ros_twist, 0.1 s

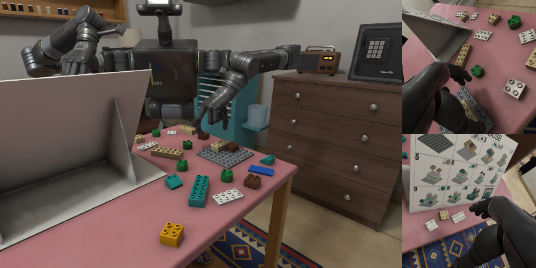R 527 -166 192, 0 0 -100, 100 0 0, 96, tips 15 -12 123, 21 106 124, 4 106 125, -13 107 122, -28 104 102. L 515 215 64, 1 1 -100, -48 88 1, 78, tips 14 0 125, 24 -93 126, 6 -94 125, -10 -40 66, -22 -39 60. Base. Camera 1223 198 317, -93 -3 -36, -3 100 0

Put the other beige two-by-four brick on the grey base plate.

right_twist: {linear: {x: -0.003, y: -0.001, z: 0.002}, angular: {x: 0.00, y: 0.00, z: 0.00}}
right_gripper: {position: 0.096}
right_thumb: {thumb_x: 0.000, thumb_y: 0.000, thumb_z: 0.000}
right_index: {index_x: 0.000, index_y: 0.000, index_z: 0.000}
right_middle: {middle_x: 0.000, middle_y: 0.000, middle_z: 0.000}
right_ring: {ring_x: 0.000, ring_y: 0.000, ring_z: 0.000}
right_little: {little_x: 0.000, little_y: 0.000, little_z: 0.000}
left_twist: {linear: {x: -0.145, y: -0.111, z: 0.010}, angular: {x: 0.00, y: 0.02, z: -1.29}}
left_gripper: {position: 0.079}
left_thumb: {thumb_x: 0.000, thumb_y: 0.000, thumb_z: 0.000}
left_index: {index_x: 0.000, index_y: 0.000, index_z: 0.000}
left_middle: {middle_x: 0.000, middle_y: 0.000, middle_z: 0.000}
left_ring: {ring_x: 0.000, ring_y: 0.000, ring_z: 0.000}
left_little: {little_x: 0.000, little_y: 0.000, little_z: 0.000}
cmd_vel: {linear: {x: 0.000, y: 0.000}, angular: {z: 0.00}}
